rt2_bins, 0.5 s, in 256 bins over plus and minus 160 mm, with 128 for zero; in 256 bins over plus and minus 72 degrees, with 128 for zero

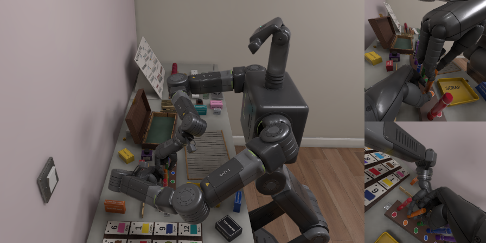R 380 97 148, 0 0 -100, 99 11 0, 7, tips 5 31 124, 26 60 125, 6 45 76, -10 40 68, -21 40 61. L 384 96 71, -75 -1 -67, -2 100 0, 4, tips 15 -32 124, 16 -58 125, 7 -44 66, -10 -41 59, -22 -41 54. Base. Camera 310 999 980, 1 -83 -56, -100 -2 2

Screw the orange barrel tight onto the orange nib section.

0 128 128 128 128 128 128 255 136 134 128 123 121 127 128 128 128 128 128 128 128 128 128 128 128 128 128 128 128 255 128 128 128 128 128 128 128 128 128 128 128 128 128 128 128 128 128 128
